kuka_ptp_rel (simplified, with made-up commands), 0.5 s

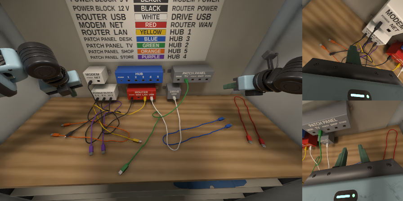R joints 135 71 -104 115 64 -55 49, 588 -351 222, 76 8 -64, 10 -100 -1, 34. L joints 140 55 -109 108 73 -81 83, 569 341 198, 47 24 -85, 49 -87 3, 0. Torso joints 431. Base. Head 0 40. Camera 186 0 481, 76 0 -65, 0 -100 0

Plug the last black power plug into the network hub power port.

L: PTP_REL {A1 -1.16, A2 -6.92, A3 -0.56, A4 -9.63, A5 8.69, A6 -13.00, A7 28.33}
